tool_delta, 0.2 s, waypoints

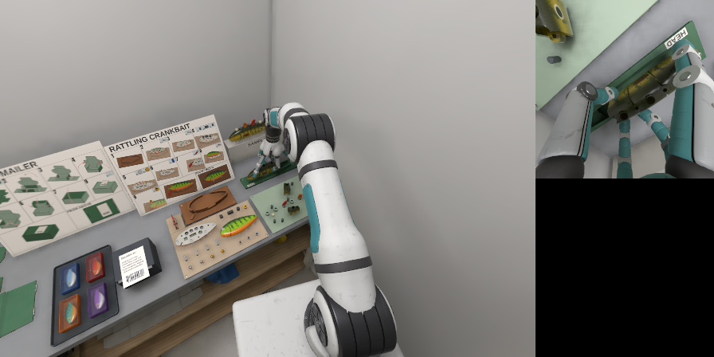R 17 768 745, -3 100 -3, -46 2 89, 40, tips 0 -29 147, 97 -31 141, 17 22 147, -16 22 146, -96 -32 141. Base. Camera 814, 0 76 65, 100 0 0

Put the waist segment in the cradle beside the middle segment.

R501500480500501500501t500501500i513496490m500500500r500500500l487496490 B501500500
